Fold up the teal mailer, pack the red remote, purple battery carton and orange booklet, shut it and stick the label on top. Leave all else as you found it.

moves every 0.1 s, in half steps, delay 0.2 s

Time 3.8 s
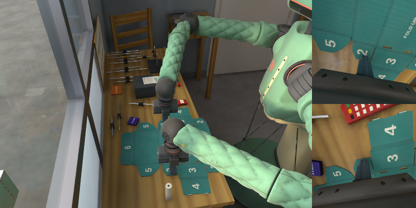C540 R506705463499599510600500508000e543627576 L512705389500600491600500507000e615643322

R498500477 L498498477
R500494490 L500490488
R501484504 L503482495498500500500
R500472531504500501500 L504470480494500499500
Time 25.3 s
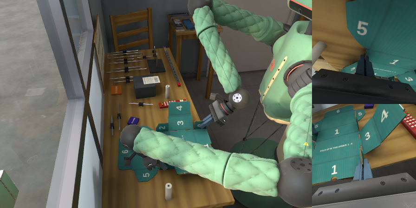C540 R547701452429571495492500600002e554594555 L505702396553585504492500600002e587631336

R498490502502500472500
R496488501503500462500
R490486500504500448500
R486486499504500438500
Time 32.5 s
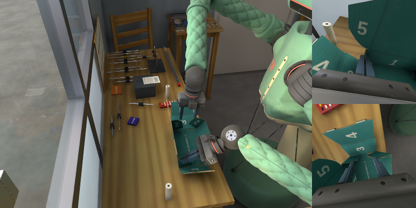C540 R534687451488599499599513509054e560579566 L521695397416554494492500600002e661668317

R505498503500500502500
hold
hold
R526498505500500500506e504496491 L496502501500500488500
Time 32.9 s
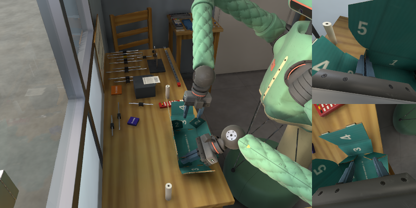C540 R536687452484599498598516509054e562577565 L521695397416554493492500600002e661668317

R547502509e508488489 L492500500501500476500
R537504507 L490500500502500472500
R514508503 L490498500502500472500
R502510500 L490498500501500474500
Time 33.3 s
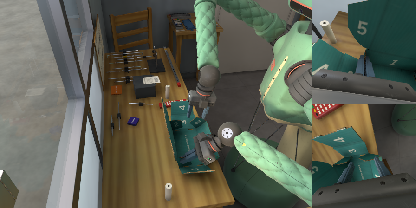C540 R543688453484599498598516509060e564574565 L520695397427568495492500600003e654664317

R496508501 L494498501502500482500
R492504500 L498498500500500492500
R488502500 L502498500498500498500
R482500500
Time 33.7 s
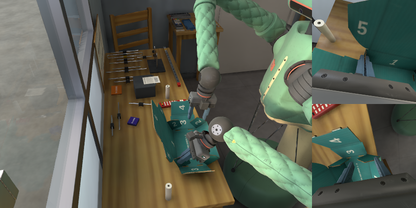C540 R542689453485599498598515509060e563575565 L518695397436576495492500600002e647660317

R476500499
R472502498 L502498502499500504500
R470506498 L504498503498500510500
R469508500 L510498502498502520500
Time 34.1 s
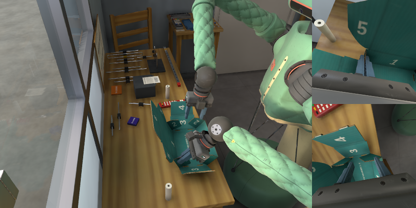C540 R537688452486599499599514509060e561577565 L518695397435576495492500600002e647660317

R471512500 L516500503498502528500
R474516499500500500500 L518500502498500528500
R474518499501500496500 L518502503497500524500e540528504
R482522500502500490500 L513502505498502518500
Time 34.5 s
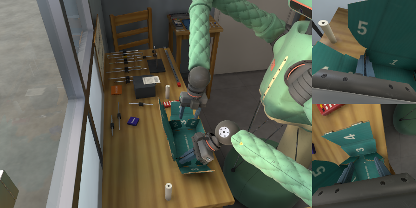C540 R530689452488599499599512509059e560581566 L521695397421561494492500600002e656664317

R494522501500500488491 L509500504500502512500
R502520502500500492500
R504520503501500496500
hold
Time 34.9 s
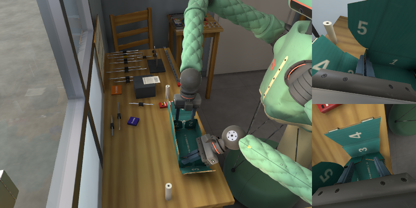C540 R528690451496600499600504509054e556587566 L522696397416554494492500600003e662668317

R502518500
hold
hold
L502498502500500498520
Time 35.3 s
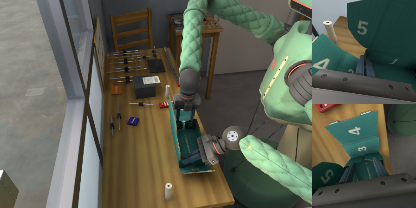C540 R529690451497600500600503509052e556588566 L522696397416554494492500600002e662668317

hold
hold
hold
hold
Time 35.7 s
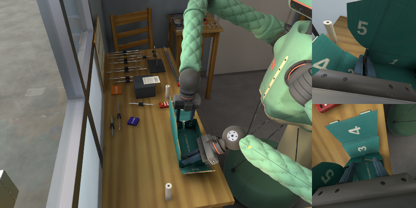C540 R529690451497600500600503509051e556588566 L522696398416554494492500600022e662668317

hold
L506478501498500500518
L512446502
L518414503500500500500e504504501
L514412501e500506500
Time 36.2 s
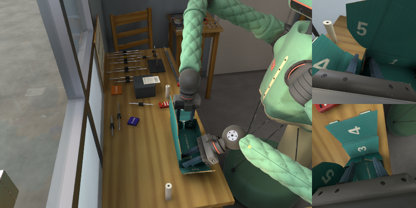C540 R529690451497600500600503509051e556588566 L523693398416554493492500600040e662668317

L506448499
L502486500
hold
hold
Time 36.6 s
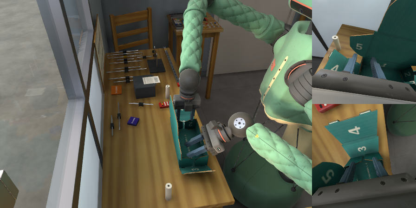C540 R529690451497600500600503509051e556588566 L525679398416555494492500600040e662669317

hold
L510478482501498486522
L518458459503498472500
L527454436504498468500
L530460418502496468500e516510503
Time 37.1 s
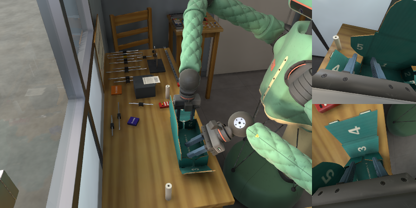C540 R529690451497600500600503509051e556588566 L526677395421560493492500600054e663668317

L529476406501498474500e529522506
L526492399502500480500e546524507
L524506401501500486500e547522509
L517516416500498492500e543522509
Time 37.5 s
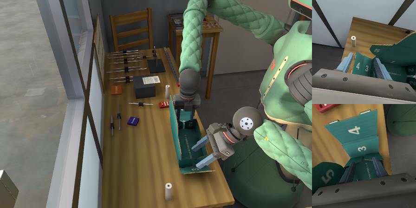C540 R529690451497600500600503509051e556588566 L532670376435576494490500600062e670672319

L503536454498498502500e533514509
L490554488498500510500e529514508
L487550504498500512500e521514506
L489540506498500510500e513510505
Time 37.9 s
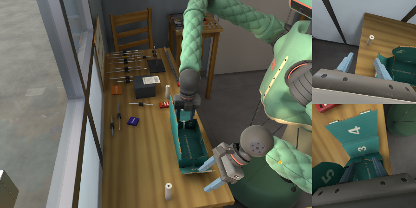C540 R529690451497600500600503509051e556588566 L534677361438578494490500600062e678676321

L495520505
hold
hold
hold
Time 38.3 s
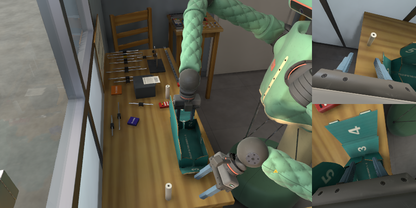C540 R529690451497600500600503509051e556588566 L532684362434575493490500600062e681678321

L496492518
L493486537502500500500
L492474560504502501500e461484490
L493466576508502502500e451484490
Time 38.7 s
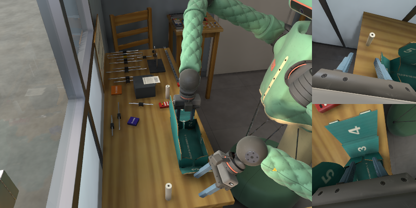C540 R529690451497600500600503509051e556588566 L531682367434575494490499600062e678676320

L494474580512500502500e455486491
L495490575516500501500e462488495
L496500571520500502500e468490498
L496512571522500502500e476492497
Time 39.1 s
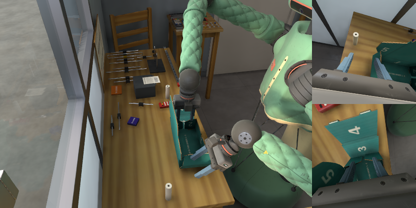C540 R529690451497600500600503509051e556588566 L529678383433574502490489599062e669673319

L495522566524502503500e484496499
L497530556522502502500e492500500
L499532545516500501500e494500499
L499530535508500502495e492496498
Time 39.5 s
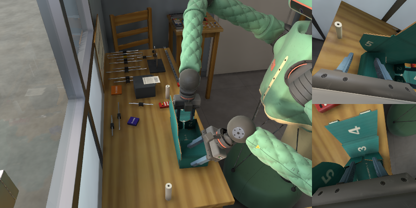C540 R529690451497600500600503509051e556588566 L528683395432572513491474596062e665672318

L497526524498502500500e484488497
L497522514492502498487e482488497
L496522507484500499500
L493520505476500497492
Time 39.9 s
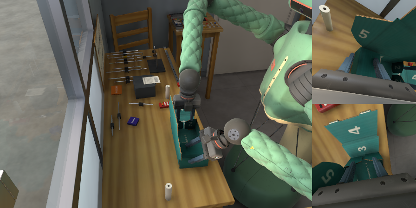C540 R529690451497600500600503509051e556588566 L527690401432572513491474596049e663671318

L493520505472500497500
L493522503472500497490
L494522499478500498500
L495520497486502499490
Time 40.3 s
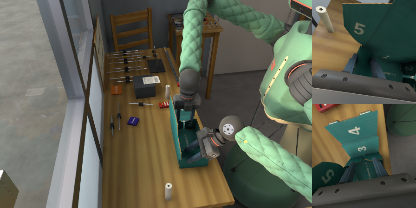C540 R529690451497600500600503509051e556588566 L526694401433574499490493599034e654664317

L495510493492502498485
L496504491
L498512491
L498520489500500500493
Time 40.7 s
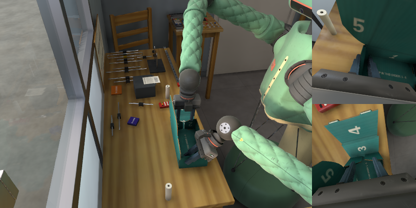C540 R529690451497600500600503509050e556588566 L525696399433574494491500600021e652663317

L498518489500498500492
L498512489498498498490e500508500
L498504489
L498498491
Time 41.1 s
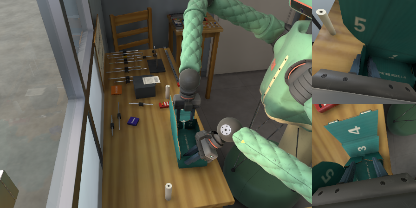C540 R529690451497600499600503508050e555588566 L525697399432573496492498600020e654664317

L498492491
L499486494
hold
hold
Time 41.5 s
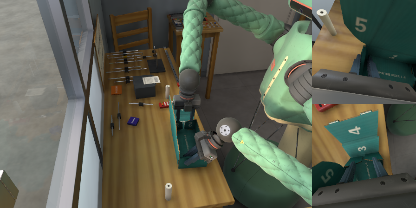C540 R528690451497600499600503508050e556588566 L525696399433574495492499600019e654664317

R503518505
hold
L501494494
L501488494
L501484494
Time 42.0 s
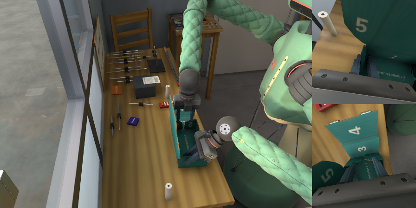C540 R529690451497600499600503508050e556588566 L525695399433574495492499600019e654664317

L501482496
L501482496498498502490
L501486496
hold
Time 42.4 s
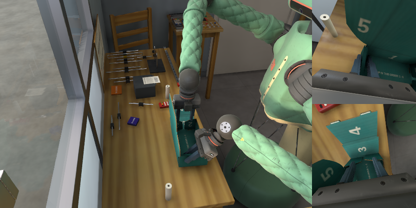C540 R528690452497600500600503509050e556588566 L525693399434575495491499600017e653663317

hold
hold
hold
L501528496498500500508
L501552496e502502500
